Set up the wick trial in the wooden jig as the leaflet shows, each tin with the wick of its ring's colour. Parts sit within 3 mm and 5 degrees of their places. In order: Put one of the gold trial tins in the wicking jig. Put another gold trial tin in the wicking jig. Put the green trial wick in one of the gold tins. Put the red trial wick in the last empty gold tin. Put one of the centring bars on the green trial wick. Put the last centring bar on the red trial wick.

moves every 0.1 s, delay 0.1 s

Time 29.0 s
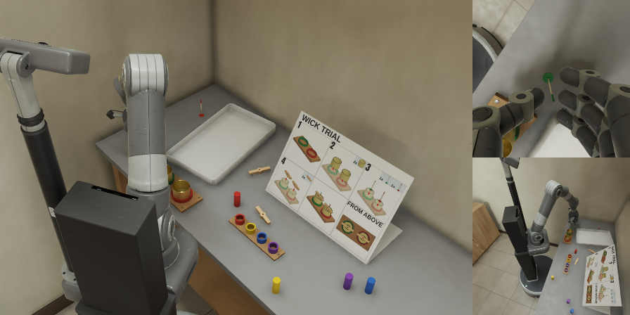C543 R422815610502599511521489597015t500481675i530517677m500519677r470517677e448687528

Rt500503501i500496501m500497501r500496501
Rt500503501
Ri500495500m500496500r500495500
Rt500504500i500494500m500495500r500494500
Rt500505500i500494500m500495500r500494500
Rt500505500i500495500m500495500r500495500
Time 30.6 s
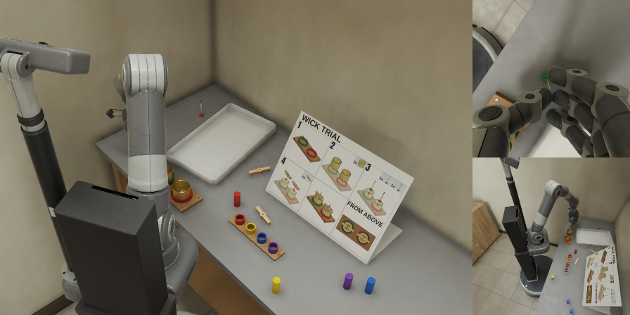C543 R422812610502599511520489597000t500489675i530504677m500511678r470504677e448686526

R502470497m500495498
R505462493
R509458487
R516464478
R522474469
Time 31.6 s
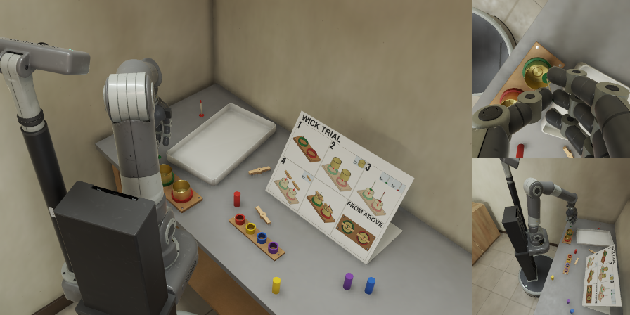C543 R440792585502599512520488597000t500489675i530504677m500511678r470504677e444677491

R506514492
R502509498
hold
hold
hold
R500507499501500500500
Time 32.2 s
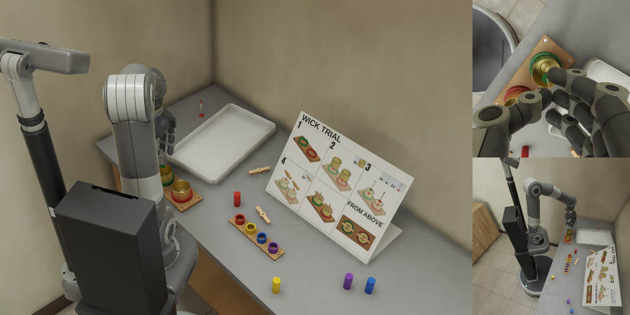C543 R442796583502599511521489597000t500489675i530504677m500511678r470504677e445677491

R499514499502500500500
R499520499502500499500
R500524500502500499500
R500522500
R500517499
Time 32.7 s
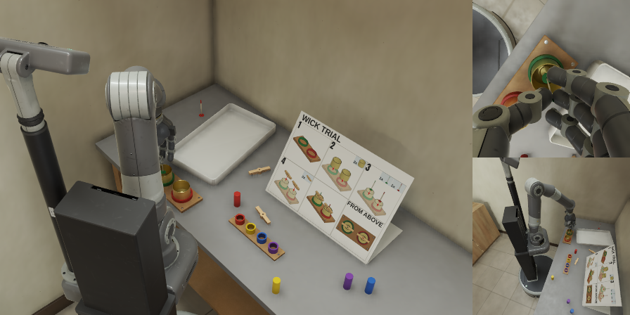C543 R441806583503599514520486597000t500489675i530504677m500511678r470504677e446677496

R500512500
R501509500t500502499m500496499
Rt500501500m500499500
Rt500499500i500501500m500501500r500501500
Rt500498500i500503500m500502500r500503500
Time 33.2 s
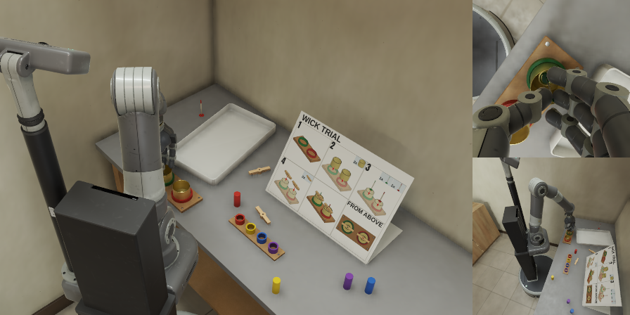C543 R442811583503599514520486597000t500489675i530504677m500511679r470504677e447678499

R500500500t500496500i500504500m500503500r500504500
Rt500495500i500505500m500504500r500505500
Rt500492500i500512501m500507500r500512501
Rm500504499
Ri500509501r500509501
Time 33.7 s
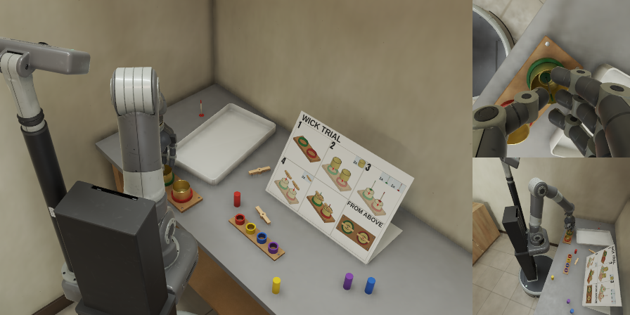C543 R442811583503599514520485597011t500483675i530512677m500517678r470512677e447678499

Rm500501500
hold
hold
R500494500
R500487501t500495500i500505500m500504500r500505500
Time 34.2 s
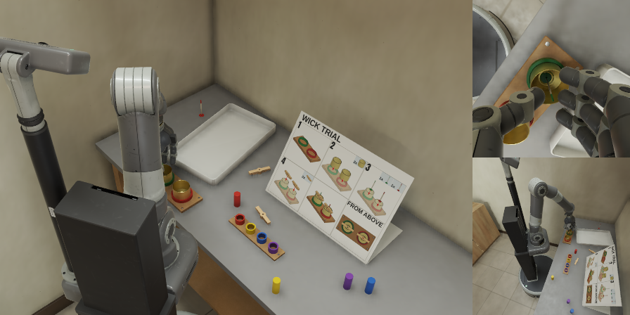C543 R442810583503599514520485597016t500480675i530518678m500519678r470518678e447677498

R502480505t500494500i500506500m500506500r500506500
R504478513i500506500
R509483529500499501500
R514492543
R516498550499498500500r500501500
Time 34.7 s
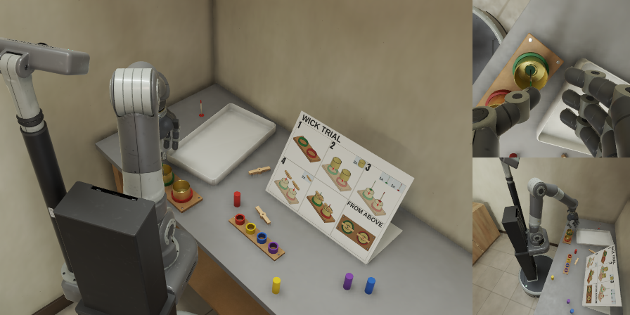C543 R444801592502599515520485597027t500474676i530524678m500524678r470524678e447677498

R515499551
R515499550500498500500
R516499550500497500500
R516500550500497500500
R515500550501497500500
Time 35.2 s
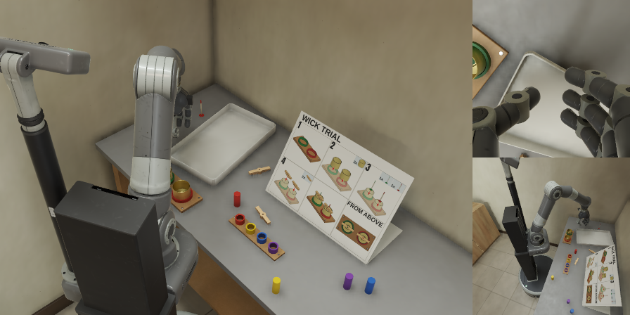C543 R454801623501599512515488598027t500474676i530525678m500525678r470525678e457687527

R516500550501498499500
R516500550501498499500
R515500550500497500500e513530538
R516500550
R517501549501498500500
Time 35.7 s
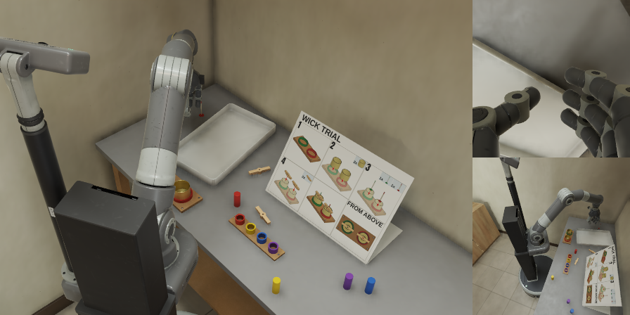C543 R462801651501599511510489599027t500474675i530525678m500525678r470525678e462703549

R515502547501498500500
R513503543501498500500
R511504538
R509505528501499499500
R505506519
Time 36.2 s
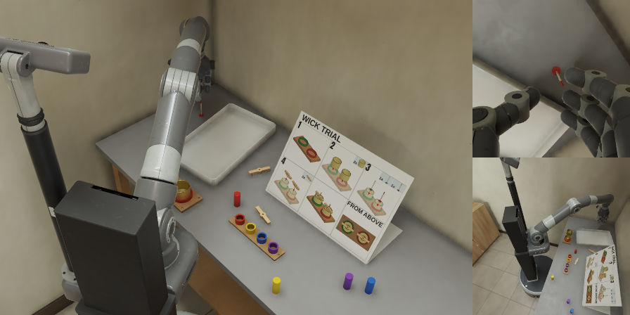C543 R469803673501599510507490599027t500474675i530525678m500525678r470525678e462727567

R502504510
R501501503
hold
hold
R500507501
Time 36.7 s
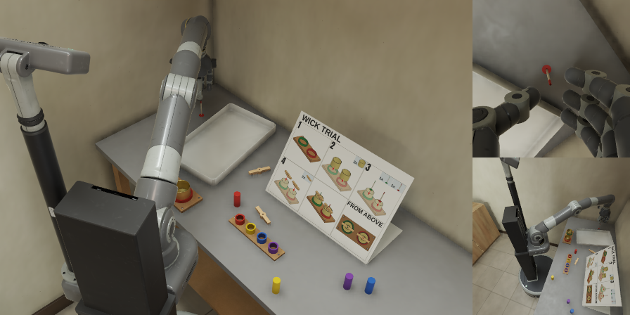C543 R469804676501599511507489599027t500474675i530525678m500525678r470525678e462730569

R500515501t500503500i500496500m500495500r500496500
R499521501t500504500i500495500r500495500
R499521500m500495500r500495500
R500517500t500499500i500499500m500499500r500499500
R500511500t500503499i500499499m500498499r500498499
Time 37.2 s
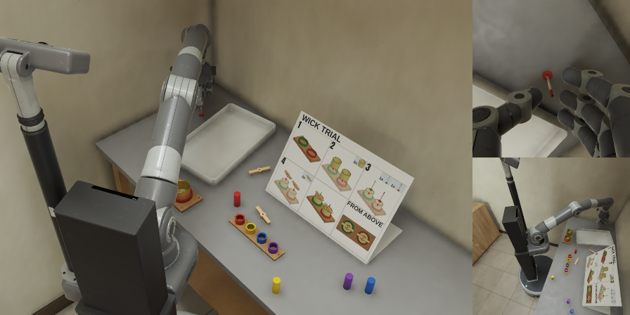C543 R469814676501599511507489599019t500477675i530520678m500520678r470520678e463732570

R500505500t500502500i500498500m500499500r500499500
Rt500502500i500499500m500498500
Rt500503500i500498500m500498500r500498500
Rt500502501i500498500m500497500r500497500
Rt500504500i500496500m500495500r500495500
Ri500496500
Rt500505500i500496500m500495500r500496500
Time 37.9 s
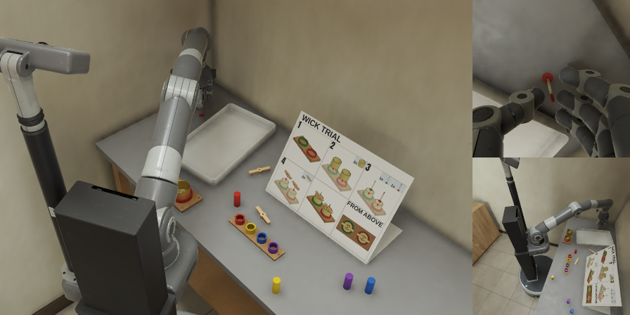C543 R469815676501599511507489599011t500481676i530517678m500515678r470516678e463732570

Ri500496500m500495500r500495500
Rt500504500i500496500m500495500
Rt500504500i500496500m500495500r500495500
Rt500504500i500496500m500496500r500495500
Rt500499500i500496500m500500499
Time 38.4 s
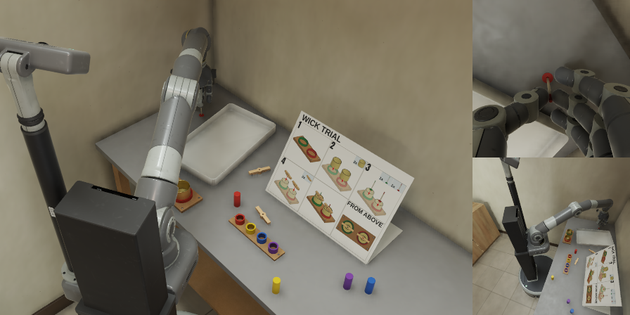C543 R469815676501599511507489599001t500486676i530511678m500510679r470510678e463732570

Rt500501500i500501500m500498499r500500499
Rt500503498i500500499m500496498r500500499
Rt500506498i500500499r500500499
Rt500505498
Rm500496499
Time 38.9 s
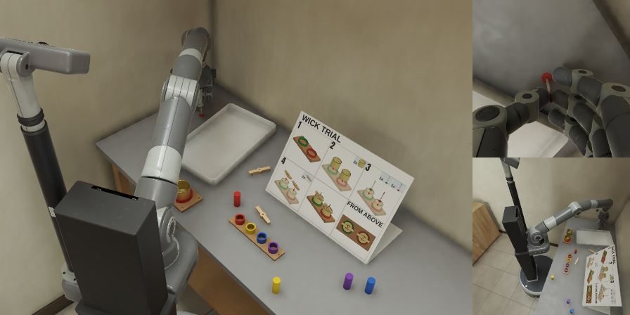C543 R469815676501599511507489599000t500487675i530510677m500510678r470508677e463732570

hold
hold
R500494500m500495498
R500486500
R500475498
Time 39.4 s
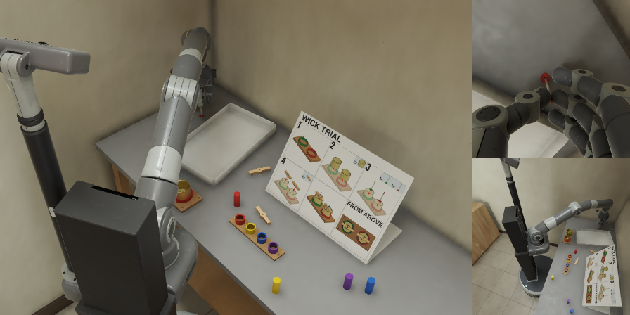C543 R469813676501599511507489599000t500487675i530509677m500510679r470508677e463732570

R500467493
R498462483
R497461472
R496467461
R496477454
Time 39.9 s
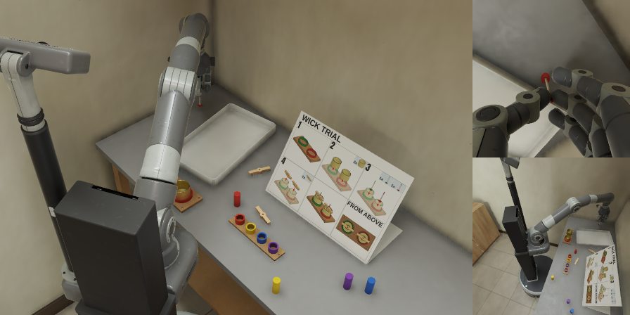C543 R468795667501599512507488599000t500487675i530509677m500510678r470508677e463713558

R494486450
R494492448
R494496447e500467457
R494499447
R495500447
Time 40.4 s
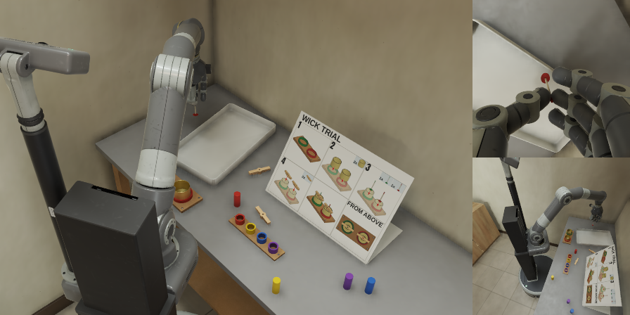C543 R466789641501599513507487599000t500487675i530509677m500510678r470508677e462694537

R494500447
R494500447
R494500447
R494500448
R494500448
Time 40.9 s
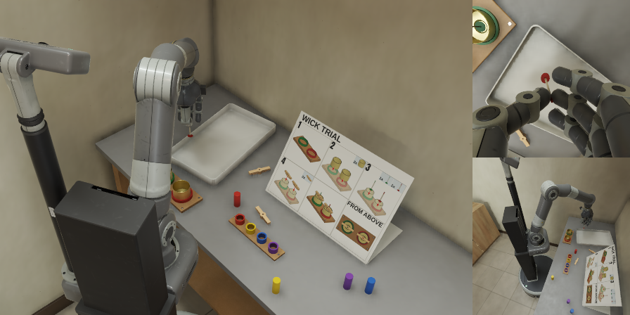C543 R463789609501599513507487599000t500487675i530509677m500510678r470508677e454680508

R495500447
R495500447
R494502448
R494505450
R495508455
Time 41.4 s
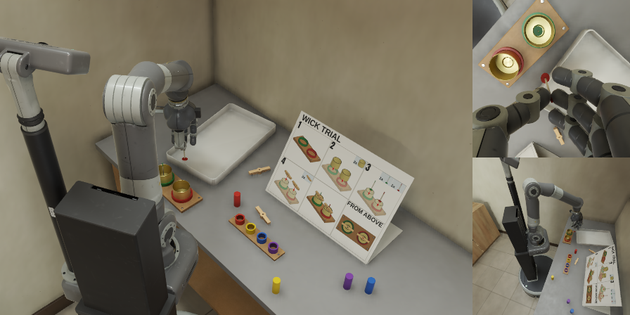C543 R460790580501599513507487599000t500487675i530509677m500510678r470508677e441676482

R496510463
R497513476
R499513487
R500508495
hold
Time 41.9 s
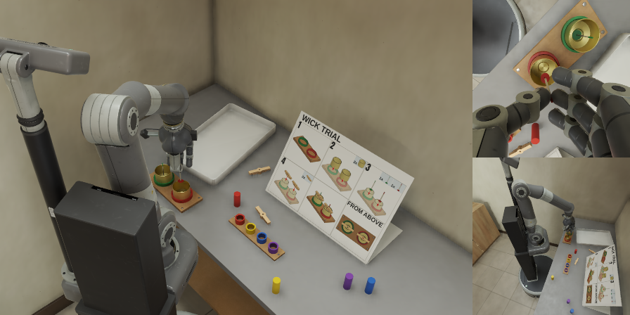C543 R458796565501599512507488599000t500487675i530509677m500510678r470508677e437677474

hold
hold
R500507500501500500500
R500514500503500500500
R499521500503500500500
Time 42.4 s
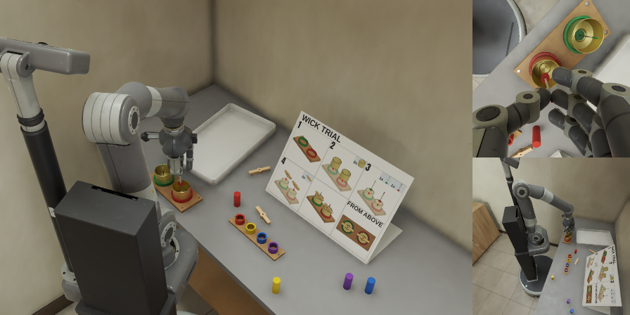C543 R458799565501599513507487599000t500487675i530509677m500510678r470508677e438677475

R499524500503500500500
R500522500
R500517500
R500512500
R500508500t500502499m500496499
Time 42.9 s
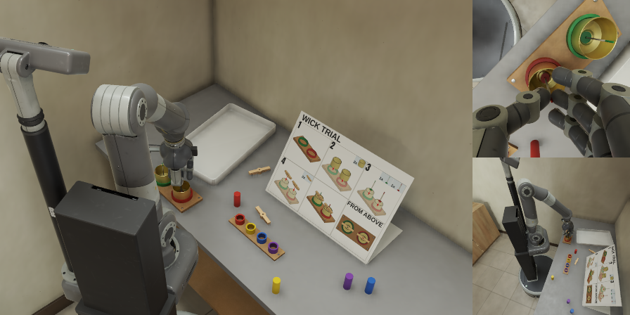C543 R458810565501599516507484598000t500487675i530509677m500510678r470508677e441676482

R500504499t500501500m500499500
Rt500499500i500501500m500501500r500501500
Rt500498500i500503500m500502500r500503500
Rt500496500i500504500m500503500r500504500
Rt500495500i500505500m500504500r500505500
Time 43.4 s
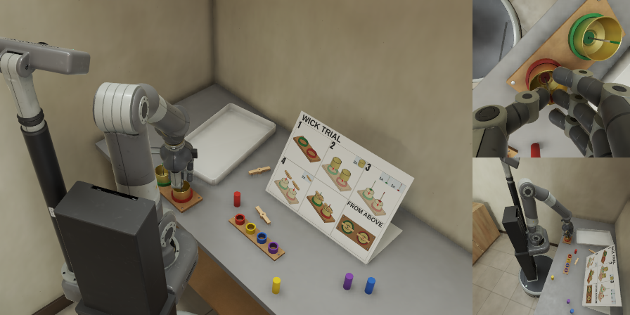C543 R458811565501599516507484598003t500485675i530511677m500512679r470510677e442676482

Rt500494500i500506500m500507499r500508500
Ri500505501r500507501
Ri500504501
hold
hold
Rr500501500
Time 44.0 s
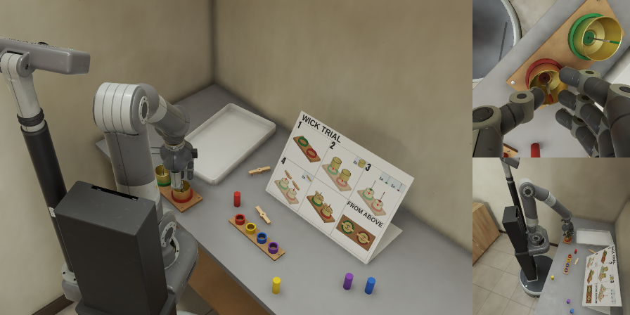C543 R458811565501599516507484598016t500479676i530518678m500519678r470518678e442676482

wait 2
R500494500
R500488500t500495500i500505500m500504500r500505500
R500482500498500500500t500488500i500513500m500512500r500512500
R501479501495500500500i500512500
R501483502490500501500
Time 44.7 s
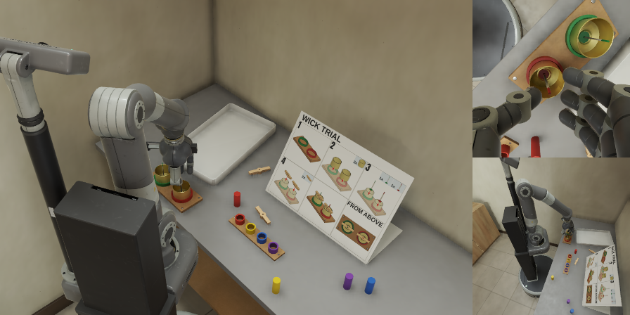C543 R458804565501599513507487599032t500471676i530527678m500527678r470527678e440677478

R500489502487500501500
R501495502490500501500
R500499500
hold
hold
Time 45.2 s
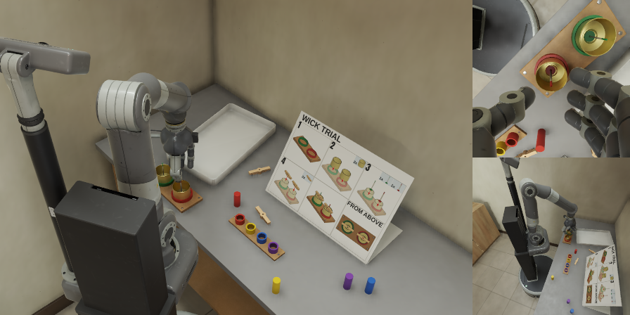C543 R458801565500600500507500600040t500468676i530531678m500531678r470530678e443676484

Rt500499500i500501500r500501500
Rt500491504i500514503m500509503r500515504
Rt500473506i500543503m500528505r500544503
Rt500452503i500568495m500545503r500568495
Rt500448498i500571483m500546499r500570483
Rt500464496i500549481m500536495r500548481
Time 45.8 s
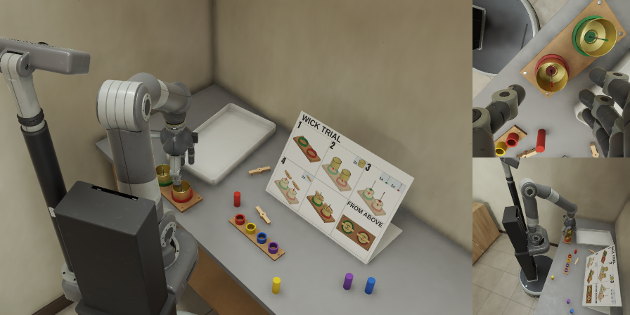C543 R458801565500600500507500600102t500438682i530581680m500563683r470582681e443676485

Rt500481495i500522487r500522488
Rt500489496i500515488r500515488
Rt500494497i500511491r500511491
R501500501t500501498i500509493m500497499
R508500504t500511500m500488500
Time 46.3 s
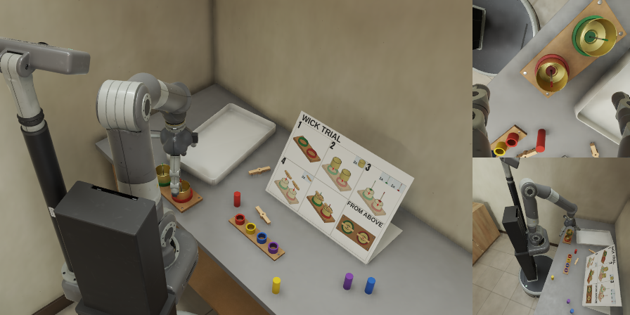C543 R458801565500600500507500600152t500408676i530623658m500590678r470622659e443676485

R516500507t500511500
R526500511500502499500t500511500m500489500
R535500515500503498500t500508499m500490499
R542500519500504497500t500507499m500490499
R546500521500505497500t500506499m500489499
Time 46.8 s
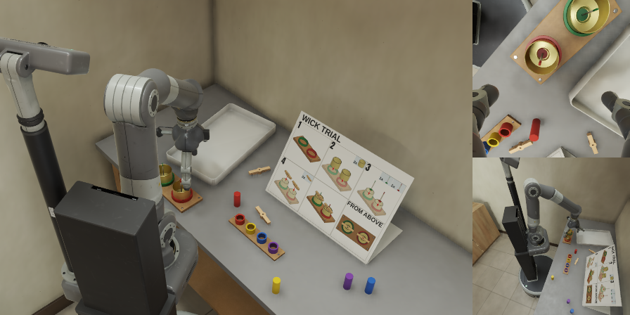C543 R472801571501600500510500599126t500423676i530625657m500572678r470624657e449677494

R546500521500506496500t500506500m500488500
R547500521500506496500t500507500m500487500
R547500521500506496500t500508500m500487500
R547500521500506496500t500509500m500487500
R546500521500506496500t500509500m500487496
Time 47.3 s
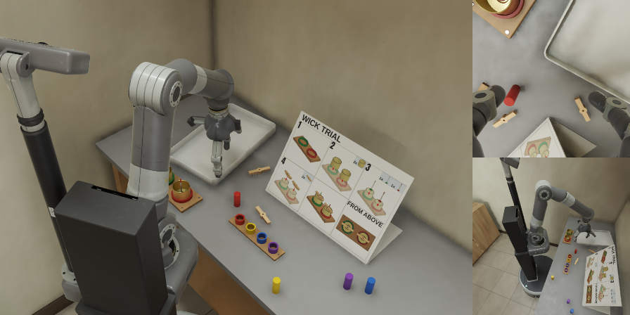C543 R498801583507600498521501598099t500432676i530625657m500555678r470624657e461681508

R547501521500506496500t500509500m500488491
R546504521499506496500t500509500m500487485
R545507521499506496500t500510500m500488486
R539511518500504496500t500510500m500491491e523516522
R531514514500503497500t500510498m500497496
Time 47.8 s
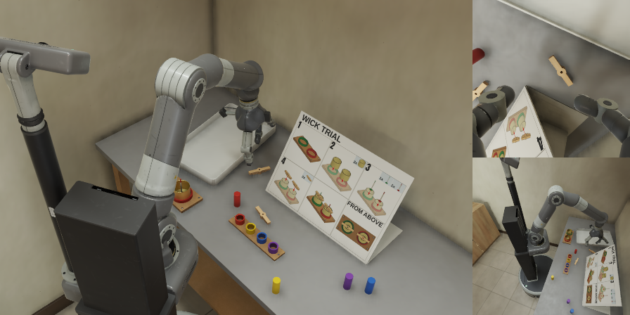C543 R523803595513599495533501595067t500444676i530625657m500534662r470624657e474689523

R519515509t500511491m500498499
R509515505t500512487
R503509502t500512484
R500502500501500499500t500510491
Rt500502501i500496503m500496498r500497503
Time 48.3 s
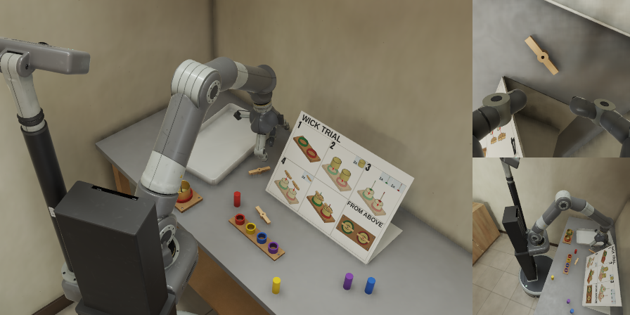C543 R531810598514599494535501594046t500462662i530625657m500531660r470624657e478693527

Rt500496504i500500501m500499500r500501500
Rt500499498
Rt500502495m500502501
R500505500t500505495
R499514500t500500499m500499499r500501499
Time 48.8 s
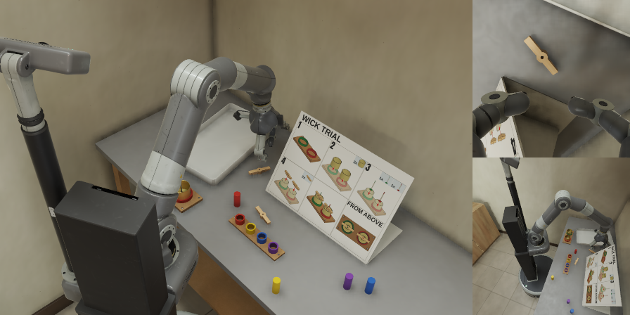C543 R530810598515599495535500594043t500464659i530624657m500530660r470623658e478693527

R499524499t500501500i500498502m500495498r500499500
R499532499t500502500i500501500m500499500r500501498
R500536500t500505499i500499501m500497500r500501499
R500534500i500501499m500501501r500505496
R500527500i500499500m500497500r500504496
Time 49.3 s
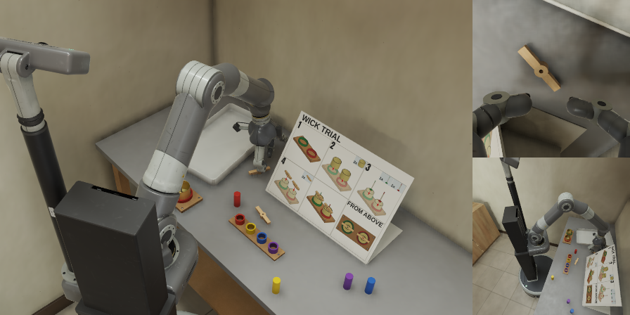C543 R530826598514599494535500594037t500467658i530623659m500528659r470620662e482698534

R500518500i500503497m500501501r500504496
R500510500i500505496
Ri500499500
Ri500498501r500501499
Ri500502498
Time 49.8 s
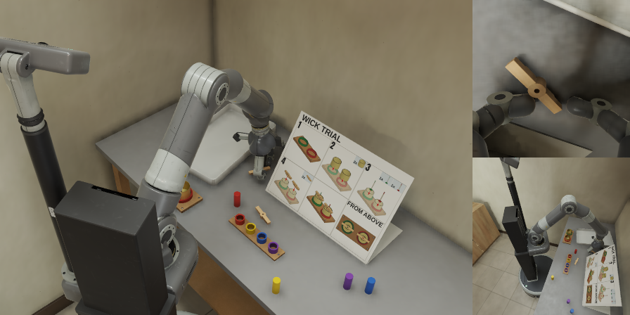C543 R530833598515599495535499594035t500470658i530622659m500528660r470624657e483700536

Rt500505500m500495500
hold
Rm500495500
Rt500503500m500495500
Rt500502500m500495500
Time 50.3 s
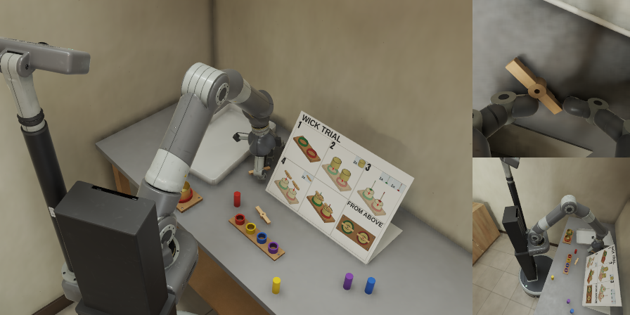C543 R530833598515599495535500594027t500474658i530625657m500524660r470625657e483700536

Rt500503500m500495500
Rt500503500m500495500
Rt500504500m500495500
Rt500504500m500495500
Rt500504500m500495500
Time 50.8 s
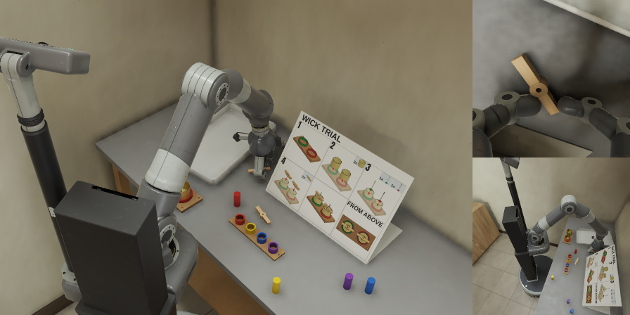C543 R530833598515599495535500594015t500478658i530625657m500516660r470625657e483700536

Rt500504500m500495500
Rt500504500m500495500
Rt500501499i500499501m500497498r500499501
Rt500502497i500494505m500494496r500495504
Rt500504496i500493506m500491494r500493506
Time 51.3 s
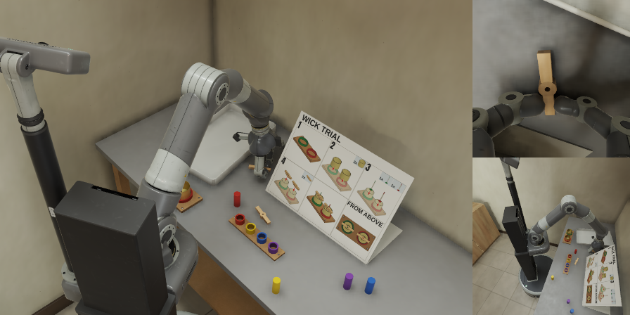C543 R530833598515599495535500594009t500480659i530625657m500513661r470624657e483700536

Rt500505497i500493506r500492506
Rt500506498i500492506m500491496r500492506
Ri500492506m500491496r500492506
Ri500492506r500492505
Ri500492506r500492505
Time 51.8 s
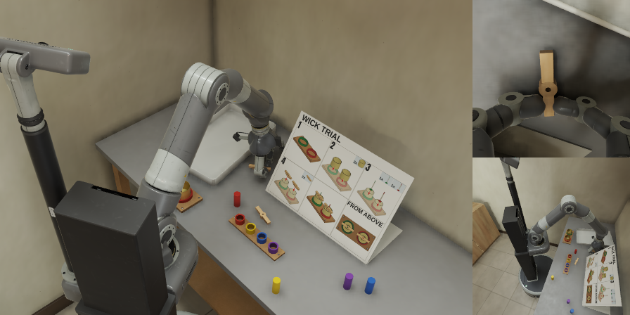C543 R530832598515599496535499594007t500481657i530619661m500512660r470613666e483700536

Rm500490495r500492505
R499498499i500492506r500492505
R500493499r500492504
R499483499i500492505r500492504
R498472500499501500500i500492505r500493504
